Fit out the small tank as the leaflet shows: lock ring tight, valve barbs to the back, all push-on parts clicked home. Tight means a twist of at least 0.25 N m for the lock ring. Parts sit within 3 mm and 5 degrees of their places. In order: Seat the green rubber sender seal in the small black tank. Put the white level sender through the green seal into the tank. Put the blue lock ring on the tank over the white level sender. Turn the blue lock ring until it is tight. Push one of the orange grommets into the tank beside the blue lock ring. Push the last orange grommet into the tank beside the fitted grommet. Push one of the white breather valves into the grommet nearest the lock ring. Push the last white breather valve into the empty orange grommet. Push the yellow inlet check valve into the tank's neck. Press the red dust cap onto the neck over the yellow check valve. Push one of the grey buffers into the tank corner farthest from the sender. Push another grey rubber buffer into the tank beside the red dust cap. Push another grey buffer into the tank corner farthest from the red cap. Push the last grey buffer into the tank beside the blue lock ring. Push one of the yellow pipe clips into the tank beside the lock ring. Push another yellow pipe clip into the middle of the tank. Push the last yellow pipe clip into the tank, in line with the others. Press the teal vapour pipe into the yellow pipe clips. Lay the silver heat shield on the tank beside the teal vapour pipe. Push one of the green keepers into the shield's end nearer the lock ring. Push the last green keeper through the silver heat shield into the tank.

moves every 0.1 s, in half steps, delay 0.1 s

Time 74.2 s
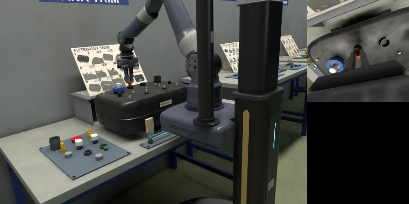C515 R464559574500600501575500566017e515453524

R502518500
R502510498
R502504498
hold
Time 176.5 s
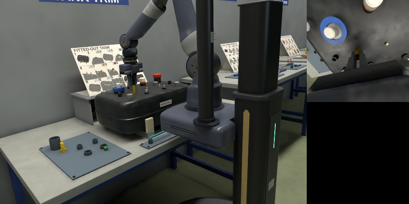C515 R470562544499600501575500566011e522446509

hold
R500496502500500500523
R500498502
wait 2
R502498500
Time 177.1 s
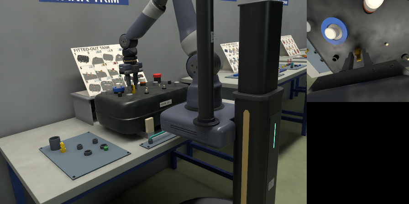C515 R470562545499600501575500566033e522446509

R502492500
R502476500
R500460498
R492440492500504500500
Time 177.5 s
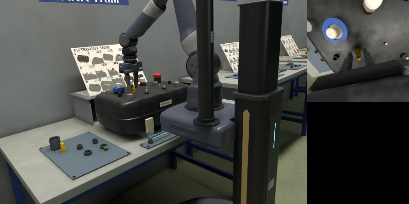C515 R470560545499600501575500566034e523445508

R478426480500508500500
R449442463500510500500
R425472447500512500504
R413498439498512498500
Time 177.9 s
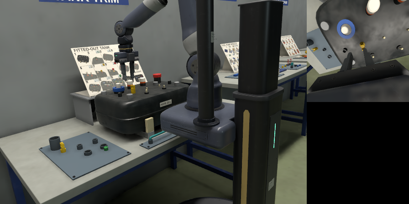C515 R466548542499600501578500563034e527444504

R413512437498512500500
R415520437500512500500
R415522437500512502500
R415526437498512502500
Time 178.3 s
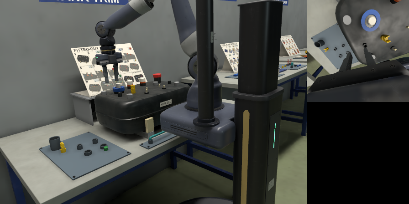C515 R445548527500600501584499555038e515447503

R417528439498514502500
R419532441500514502500
R417536439500512502500
R419538441500512502500
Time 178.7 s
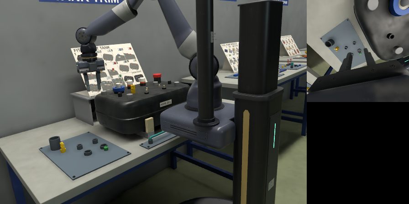C515 R429553515500600501588500547038e500454500

R421542443498512502500
R425548445498512502500
R427552447500512502500
R429560449500512502500
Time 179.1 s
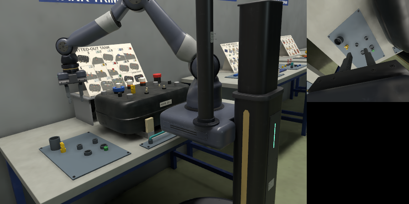C515 R409564501500600500593500538038e485466496

R433568453500512502500
R443578461500514500500
R454586467498512500500
R468592476498512502500
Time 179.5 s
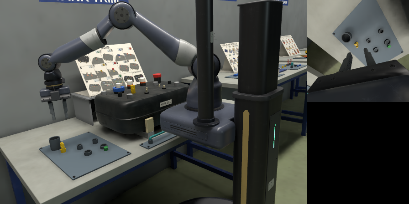C515 R395578491500600501596500528038e471482491

R480586484500510502500
R492570494500506502500
R498548500500504502500
R502522502
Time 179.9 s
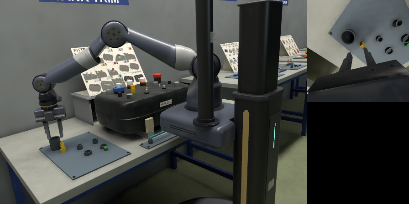C515 R389595487500600500598500522038e463497489

hold
hold
hold
R508498502500486500500
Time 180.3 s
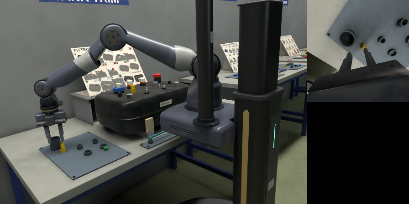C515 R389600487499600500598500521038e463498489

R514498504500474500500
R516496504500470502500
R516498504500470502500
R516498504500468500500
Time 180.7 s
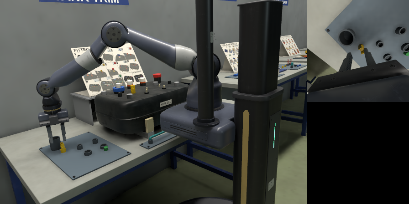C515 R391600487499600500592501538038e464496489

R516502504500470500500
R512516502500478500500
R508532502500486500500
R504540500
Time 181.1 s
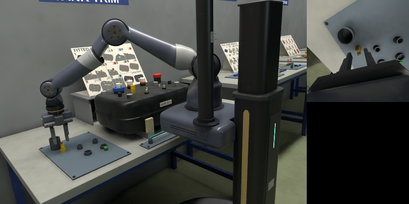C515 R394601488499600500584501554038e464494489

R502534500500498500500
R502518500
hold
hold
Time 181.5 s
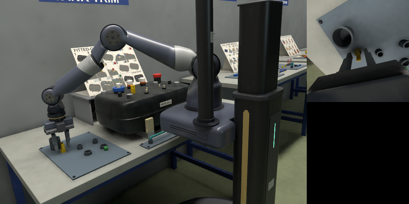C515 R394609488499600500582501557038e462499489

R502496500500500500462
hold
R502498500
hold
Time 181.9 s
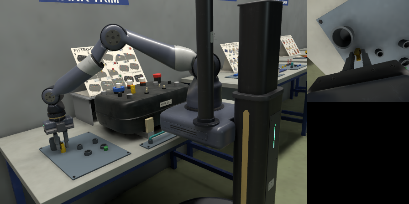C515 R394608488499600500582501557020e462499489

hold
hold
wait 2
R502482500
R502462500
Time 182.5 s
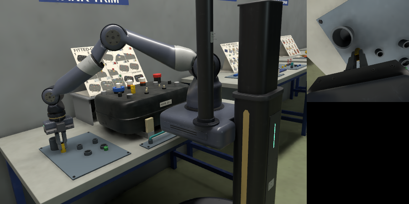C515 R394608488499600500582500557011e462499489

R504434502
R510416506
R518406514500498500500
R530402522
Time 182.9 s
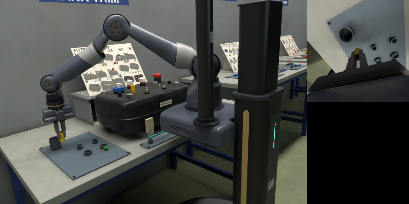C515 R395596488499600500582501557011e466490490

R540408531500498498500
R551416539500496498500
R559424545
R567430549500498500500
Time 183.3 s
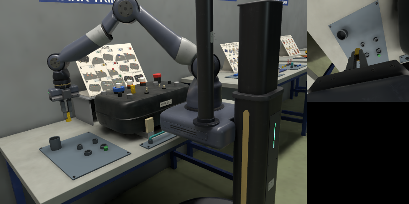C515 R404574496499600500581501559011e476475493

R571440553500498500500
R573448555
R575454557500498498500
R579456561500496498500
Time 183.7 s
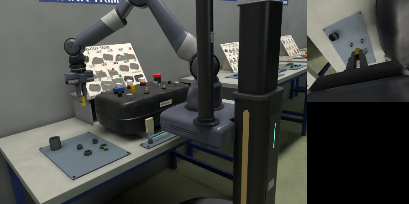C515 R419562507499600500580501560011e491461498

R581462563
R581466563502498500500
R581470561502498500500
R581472561500498498500
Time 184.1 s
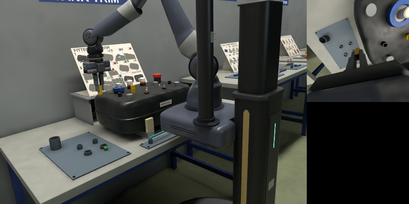C515 R437554521499600500579501562011e505452502

R583476565500498498500
R583478563
R583480563502498500500
R583482565502496500500
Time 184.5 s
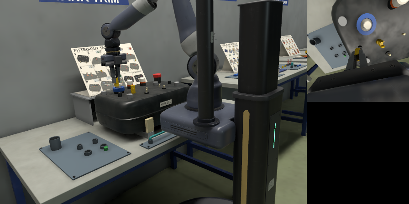C515 R455549534499600500578501563011e519446504

R583486565500496498500
R585488565
R583496565500498498500
R581506565
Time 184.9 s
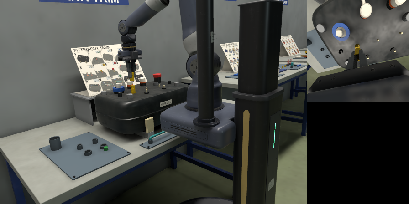C515 R470547546499600500577501564011e529443505

R573526557502498500500
R559542545502498500500
R534546528
R512536510
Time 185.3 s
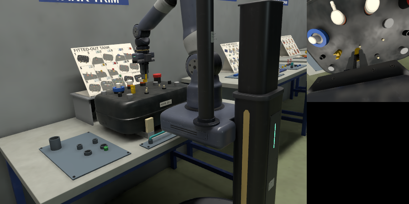C515 R487553559499600500576500566011e533443508

R502520502
R502506500
hold
hold
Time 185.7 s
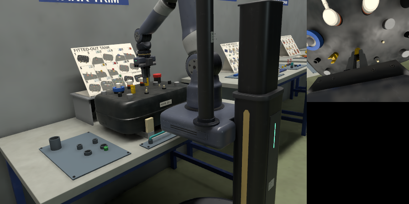C515 R487557559500600501575500566011e531444511

hold
hold
R500500500
hold
R500500500
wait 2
R500510498
R502522498
R502526498
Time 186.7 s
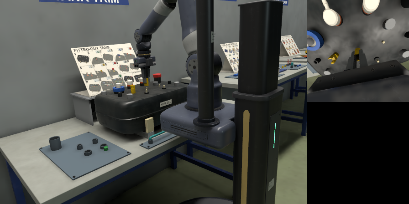C515 R487558559500600501576500566011e530444511

R502524500
R500522500
R500520498
R502518498
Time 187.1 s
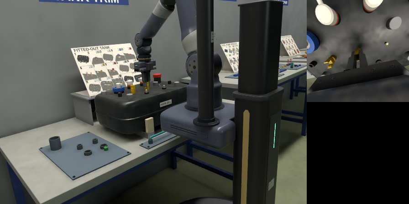C515 R487562559500600501576500566011e528445514

R500516498
R500506500
R500496500
R500494500
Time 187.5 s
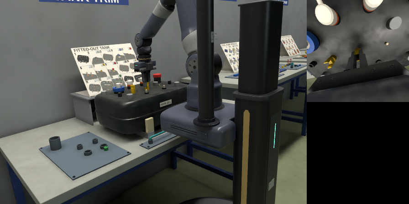C515 R487562559500600501576500566011e528445514

hold
hold
R500496500500498500523
R500500500
hold
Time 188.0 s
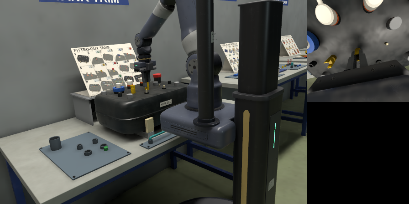C515 R487562559500600501575500566016e528445513

hold
R502496500
R502490500
R502478500
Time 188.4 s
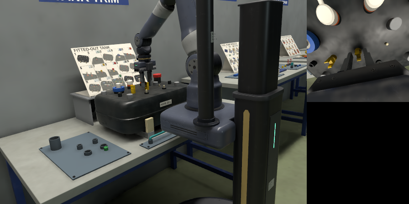C515 R487562559500600501575500566034e528445513

R502462500
R508440510
R518426526
R535438552
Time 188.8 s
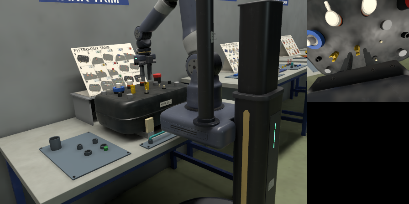C515 R488552561500600501575500566034e532443509

R549464573500498500504
R557484587
R559496589500498498500
R559506589500498498500
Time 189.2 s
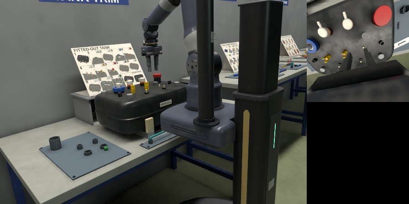C515 R499544577499600501574500567038e536443511

R561510591
R559512589502498500500
R559514589
R559518589502498498500
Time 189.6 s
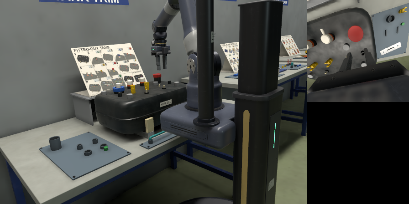C515 R510546594500600500573500568038e536447524

R557520587
R557522587500498500500
R557524585500498500500
R557530583502498500500
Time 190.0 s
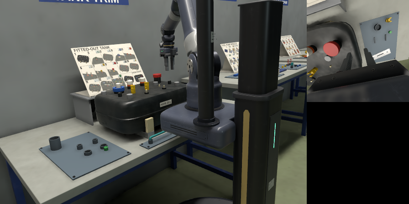C515 R525551615500600500572500569038e538454539

R555532583502498500500
R555538583
R553542581502498498500
R551548577
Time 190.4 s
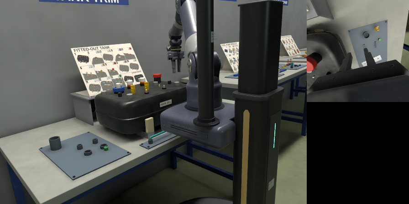C515 R537559633500600500572500570038e542465554

R549556575502498500500
R545566569
R541572561502498500500
R535582554
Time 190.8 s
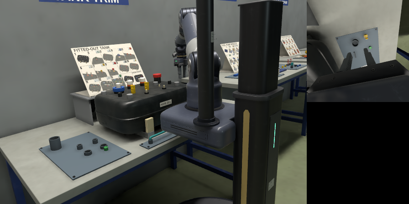C515 R548572649500600500571500571038e547481568

R527590542502498500500
R518592528
R510588516500498500500
R504568506
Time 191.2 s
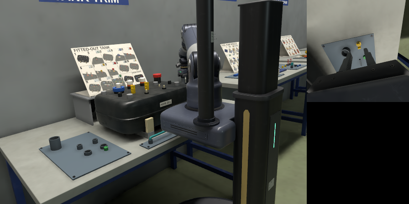C515 R553591657500600500570500572038e550500578

R500546500
R500522498
hold
hold
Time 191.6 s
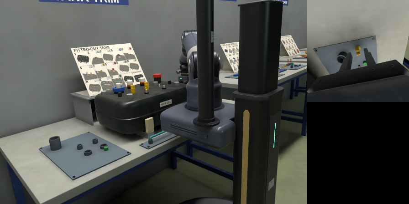C515 R554600658500600500569500572038e550508580

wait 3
R498496498
R498496496
hold
hold
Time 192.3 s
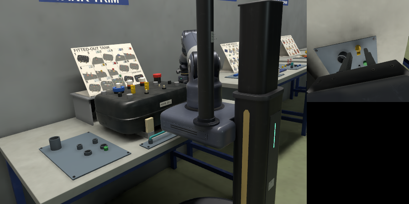C515 R553600658500600500569500572038e550507580

hold
R502508498502502500500
R502518498502506500500
R502526498
R500530498
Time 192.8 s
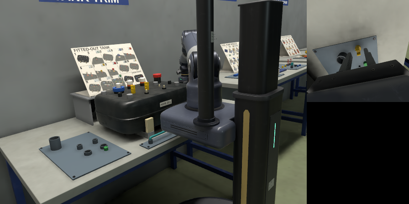C515 R553601658500600501570499571038e550508580

R500528498
R500520498
R500510498
hold
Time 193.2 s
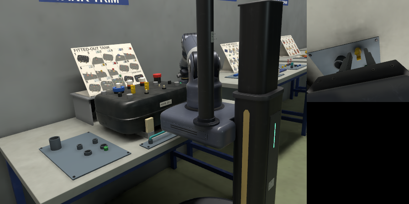C515 R554608658500600501571499570038e550512581

hold
R500498498500500500462
hold
hold
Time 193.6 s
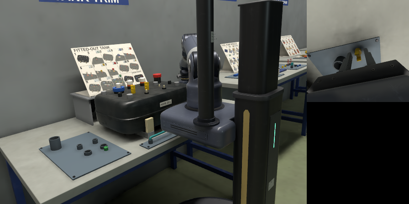C515 R554609658500600501571499570036e550512581

hold
hold
hold
hold
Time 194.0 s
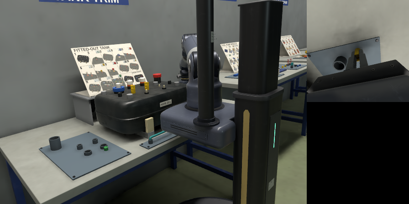C515 R554609658500600501571499570012e550512581

hold
R500480498
R500458498
R498432496
R496414490
R488402476500502500500
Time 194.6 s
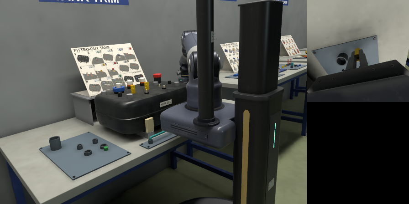C515 R553603658500600501571499570012e550506580

R481402464
R473406452
R469412442498502500500
R461422433
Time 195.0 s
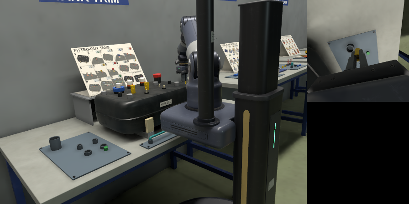C515 R550580651500600502572499570012e548488572

R459432427
R457438421500502500500
R455444417
R453452415498502500500
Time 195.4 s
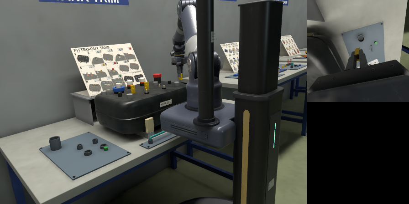C515 R541565636500600502573499569012e544469559

R451456415
R451460413
R451464409
R449468409498502500500
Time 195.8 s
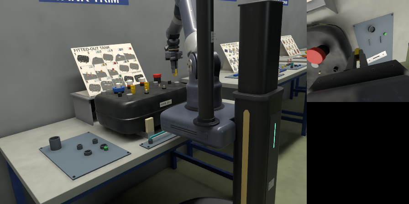C515 R531557620501600501573499568012e540456543

R449472411
R449476411500502500500
R449478409
R449484407498502502500
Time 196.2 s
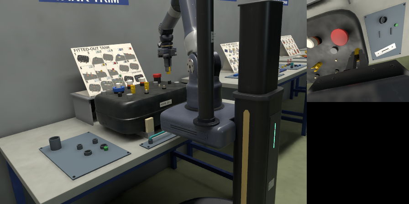C515 R518549598501600501574498567012e538448527

R449494411498502502500
R455518421
R463538437
R477544462
